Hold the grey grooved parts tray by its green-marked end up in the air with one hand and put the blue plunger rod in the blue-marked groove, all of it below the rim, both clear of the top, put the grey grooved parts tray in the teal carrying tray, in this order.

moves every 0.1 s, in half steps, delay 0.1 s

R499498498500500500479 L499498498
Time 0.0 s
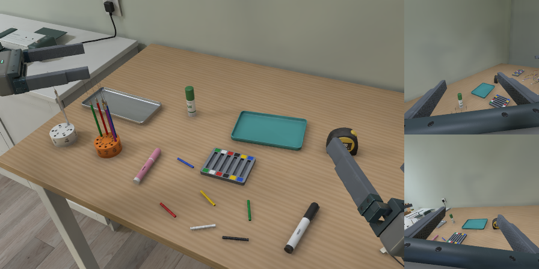C539 R557598357487507599590543509128e583639221 L429592435594507534535494406128e341652364

R495502504497500503500 L504502499501502504500
R489506515493500509470 L512508498502504510496
R475516537484500521500 L524518495503508520500
R459528562475500535479e512526617 L538530494503510531500
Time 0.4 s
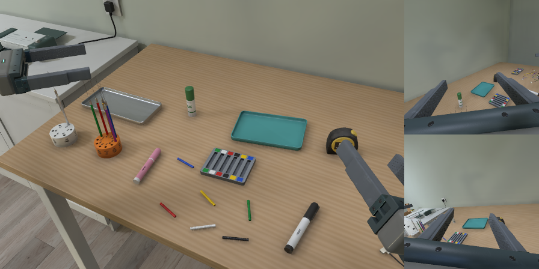C539 R556599358487509599589545508087e583639222 L430592435594510533534495406124e341651364

R447538582466500547500e507532657 L548540493504514539500
R439544593460502553479e499534680 L553544493505518543496
R434544597456504555500e490526690 L553544493505520543500
R432544598454508555480e479518689 L550544492505520543500
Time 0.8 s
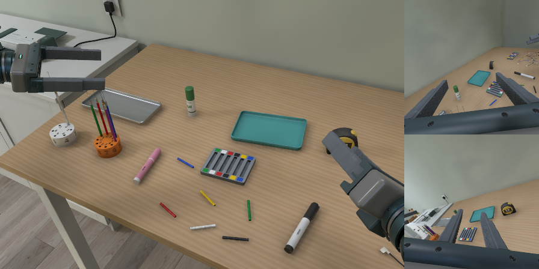C539 R548605371483523596575566498044e584644243 L438599434592528526526503404120e340644371

R431544596454510554500e467512685 L552544491503522544500
R431546596453514552500e456506679 L550544492503522544500
R428546593453516552500e447502671 L550542492503524544500
R425546590452518550500e437498662 L550542492503524542497
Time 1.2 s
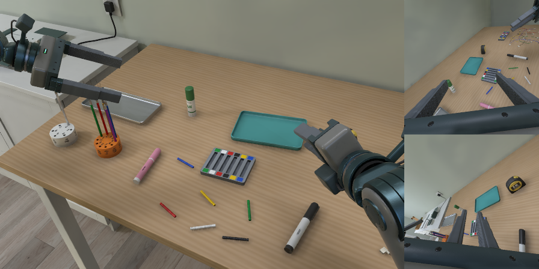C539 R538612387479541589552582475024e580647272 L446606434586549516513510401120e343634381

R420546583452522548500e430496654 L550544490503526542500
R414544579452524548500e420492645 L547544489502528540500
R408546573451526546500e414490637 L545546490502528540500
R404544568452530543500e406488627 L543546490502528540500
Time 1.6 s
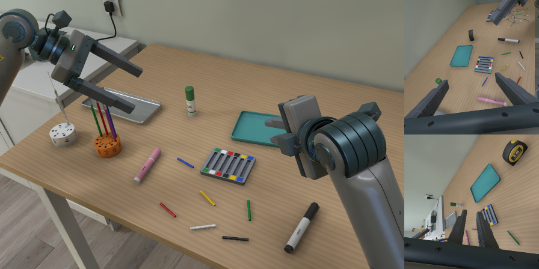C539 R525620401475557578524582448024e569647297 L454613433574567505496512401117e352626391

R399544561451532540500e401488618 L543548490500530540500
R396544554450534538500e402482609 L540550492499530539500e579456541
R392542549449536536500e419468597 L533554490497532537500e565450538
R392544547449538534500e437454588 L522558492497530537500e551446532
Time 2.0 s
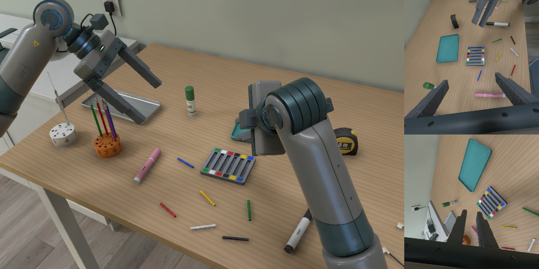C539 R509628411473571565496567426024e554645316 L461622432558581493477508403117e365620398

R393542544450540532500e446446580 L512554491497528533500e538450527
R395546544449540530500e447442575 L504544492499522526500e529460519
R398552542450542527500e432454570 L498530494500516517500e518474513
R402560541450544525500 L496514495499508509500
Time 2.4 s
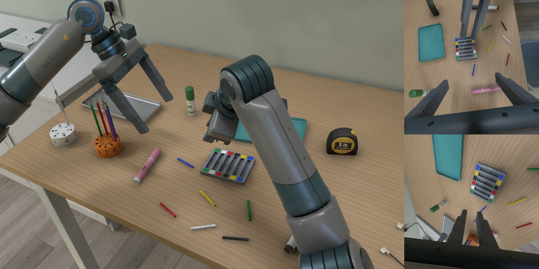C539 R490636419472584547466537413024e541635332 L463631431541590484461501408117e372611403

R413574535450546521500
R429586527451546518500
R451584516458540514500e443490525 L501498497
R473572508469530509500e471490515
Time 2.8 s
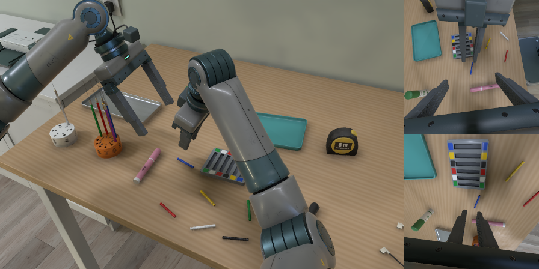C539 R477649425472591529443508418024e527633340 L462632431539591483460500408117e372610403

R488546502481520507500e492490507
Re497496503
R499506498
hold
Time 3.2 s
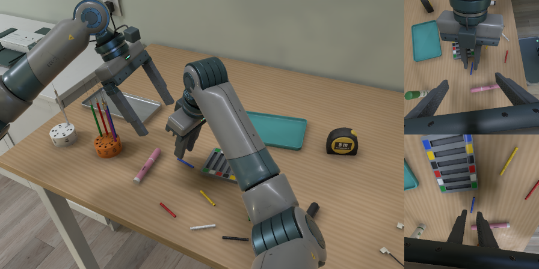C539 R475655425472593524436500423024e526632340 L463632431539591483460500408117e372610403

hold
hold
R501498497
hold
R500496496 L502496495
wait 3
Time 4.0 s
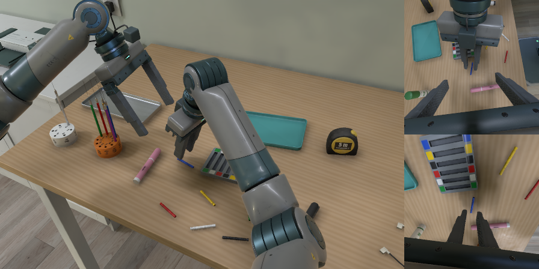C539 R475655425472593524436500423024e526632340 L463632430539591483460500408117e372610403

R501500497
R501508497
R500518500
R496534501
R494544502
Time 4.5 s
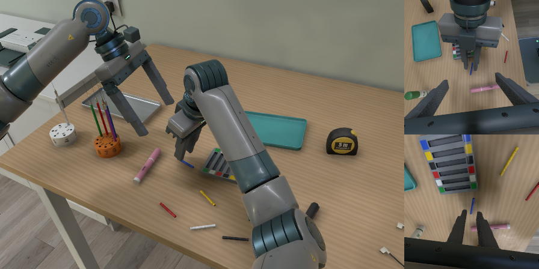C539 R475658425472593524436500423024e526633340 L463632430539591483460500408117e372610403

R493542503
R494532502
R498516501500500500500
hold
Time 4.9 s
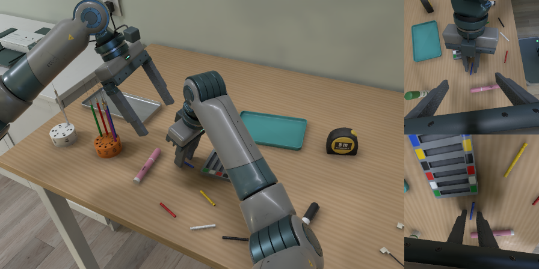C539 R474663426472593524436500423024e525635339 L463632430539591483460500408117e372610403

hold
R501498497500500500492
hold
hold
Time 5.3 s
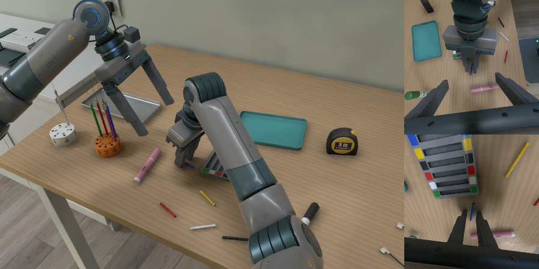C539 R474664426472593523436500423016e525635339 L463632430539591483460500408117e372610403

R499500498
R499500498500500500484
hold
hold
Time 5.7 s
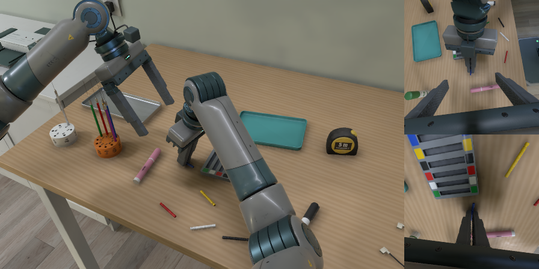C539 R474664426472593523436500423004e525635339 L463632430539591483460500408117e372610403

L501498497
hold
hold
R501488497
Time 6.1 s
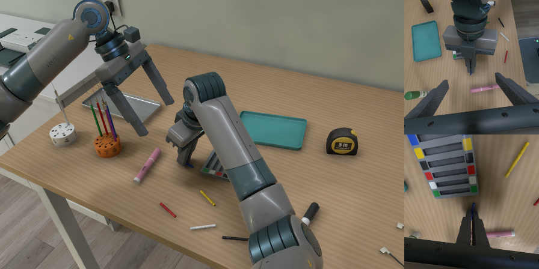C539 R474664426472593523436500423004e525635339 L463632430539591483460500408117e372610403

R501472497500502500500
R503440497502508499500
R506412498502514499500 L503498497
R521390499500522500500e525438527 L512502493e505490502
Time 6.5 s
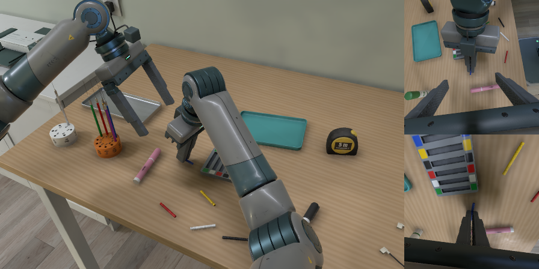C539 R474659426472593524434500425004e525634340 L463632430539591483460500408117e372610403

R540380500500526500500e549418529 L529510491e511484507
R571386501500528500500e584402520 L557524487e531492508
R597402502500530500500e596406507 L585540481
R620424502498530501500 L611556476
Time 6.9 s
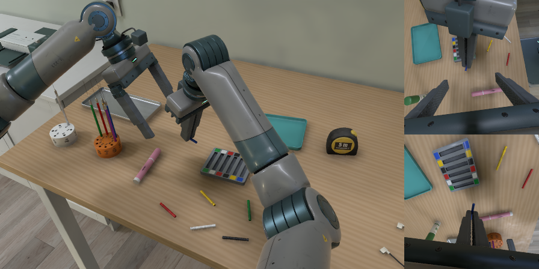C539 R481641427477593528424501435004e531623343 L468634429539591483460500408117e373608404

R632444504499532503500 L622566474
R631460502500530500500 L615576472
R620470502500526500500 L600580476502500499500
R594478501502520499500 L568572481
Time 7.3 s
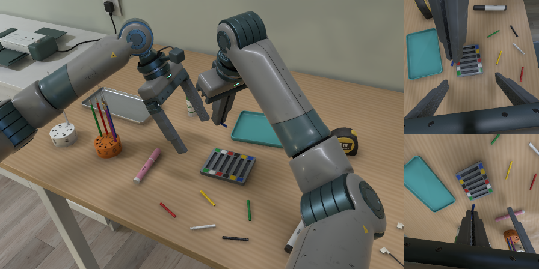C539 R501633428481593531414500448004e545614342 L486645426538591482460499408117e386612404

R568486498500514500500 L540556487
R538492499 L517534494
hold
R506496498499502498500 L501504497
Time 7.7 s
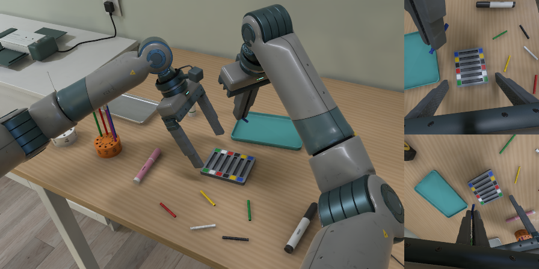C539 R512631428483593533411500455004e551612339 L493654424538591483460500408117e392617403

hold
hold
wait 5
L499506498
L501518497500500500496
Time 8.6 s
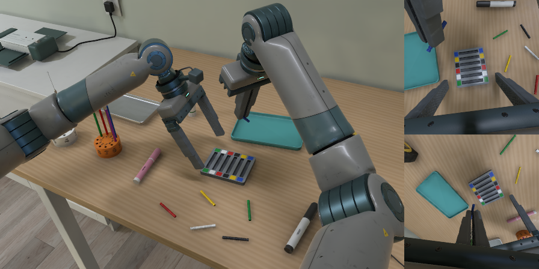C539 R512631428484593533410500456004e551612339 L493654424539591483460500408117e392618403

L504532494
L506542493500498500497
L506540493
L504532494
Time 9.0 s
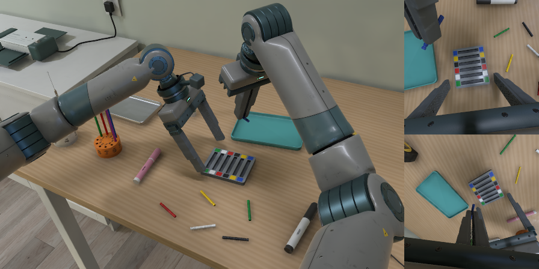C539 R512631428484593533410500455004e551612339 L494659424539591483460500408110e392621401

L503516497
hold
hold
L501500497500500500460
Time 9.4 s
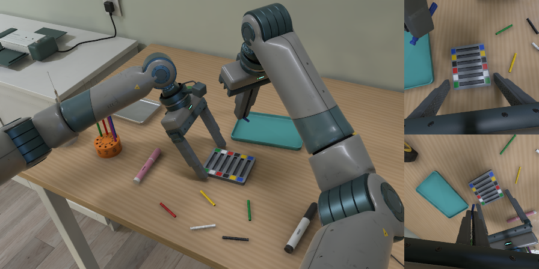C539 R512630428484593533410500455004e551612339 L494663424539591483461500408110e392622401

L501498497500500500460
L501498497500500500460
L499498498500500500490
L499498498500500500490
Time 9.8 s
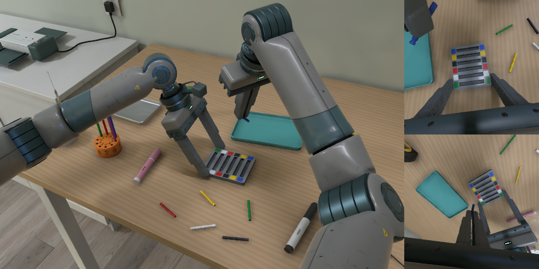C539 R512631428484593533410500455004e551612339 L494663424539591483461500408093e393622401

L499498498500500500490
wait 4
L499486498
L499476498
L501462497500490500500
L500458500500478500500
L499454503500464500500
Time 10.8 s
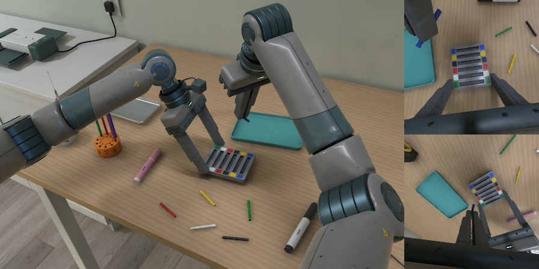C539 R512631428484593533410500455004e551612339 L494660424539591484463500407093e392621401

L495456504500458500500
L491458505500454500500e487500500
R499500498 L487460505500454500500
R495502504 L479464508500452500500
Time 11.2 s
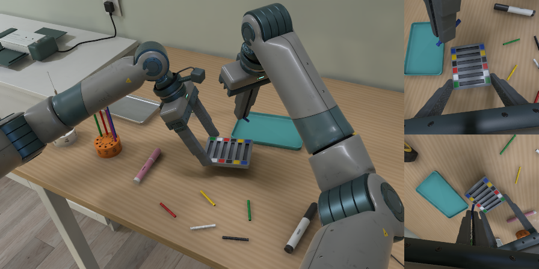C539 R512631428484593533410500455004e551612339 L493653425541591494485500401093e390619402

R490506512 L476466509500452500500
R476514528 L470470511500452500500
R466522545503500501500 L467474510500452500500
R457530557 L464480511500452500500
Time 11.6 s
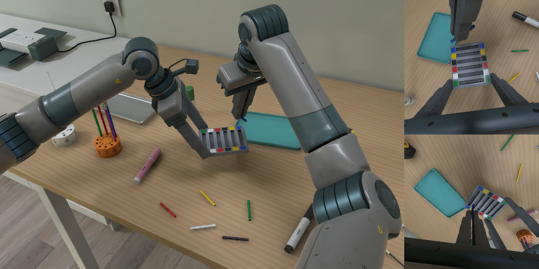C539 R509633432484593532411500455004e547611341 L489648427541591506515500401093e385619402

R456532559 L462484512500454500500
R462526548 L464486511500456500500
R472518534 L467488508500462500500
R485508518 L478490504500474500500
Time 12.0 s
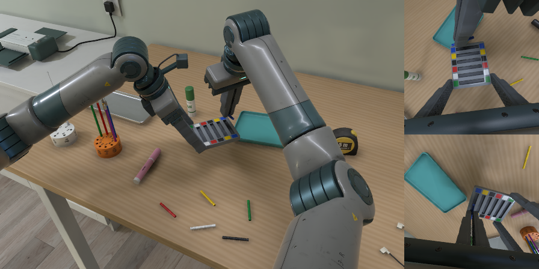C539 R504637440484593533411500455004e541610345 L484646429539591515536500407093e382619402

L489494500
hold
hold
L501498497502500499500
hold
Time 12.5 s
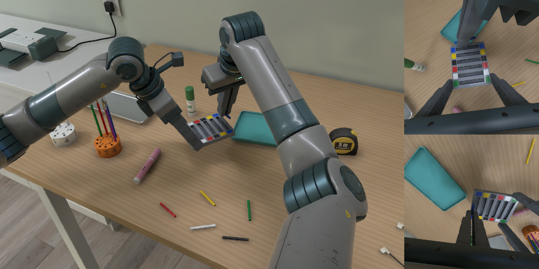C539 R502638442484593533410500455004e539610346 L481645429537591518544500410093e381619402

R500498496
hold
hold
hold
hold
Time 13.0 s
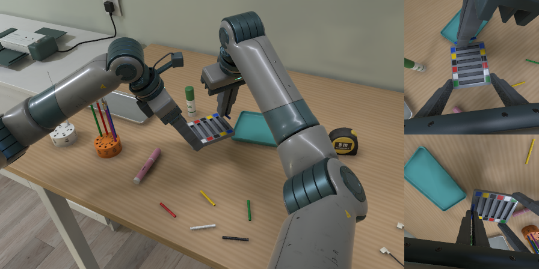C539 R502638442484593533410500455004e539610346 L481645429538591519544500410093e380619401

hold
R498500494505502502500
R495506493511502507500
R492514490519502510500
R492520490523502515500
R492522490519502512500
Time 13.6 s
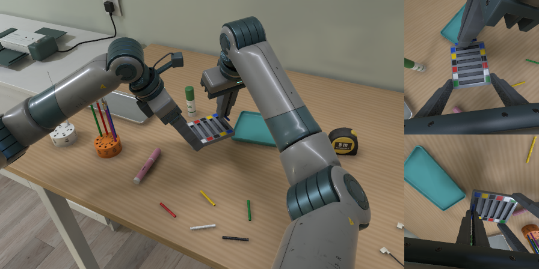C539 R501639441482591538410500456004e541614344 L481645429538591519544500410093e380619401

R495518493
L501498497
R499504498
hold
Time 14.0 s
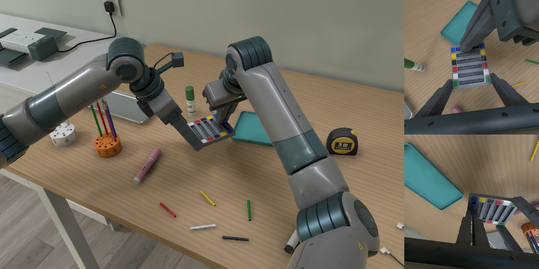C539 R500642440478586545410499457004e543622339 L482645429538591519544500410093e380619401

hold
hold
hold
R500498496500500500512
